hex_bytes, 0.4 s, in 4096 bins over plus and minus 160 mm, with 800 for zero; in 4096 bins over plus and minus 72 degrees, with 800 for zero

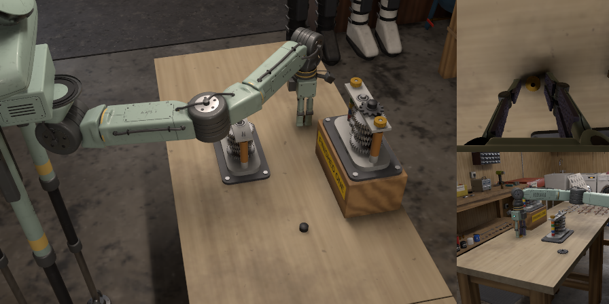R 176 1029 1276, 0 100 0, 9 0 -100, 44. Base. Camera 1054, -3 68 74, 100 4 0

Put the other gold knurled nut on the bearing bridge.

80280281D800806800DD9800800800
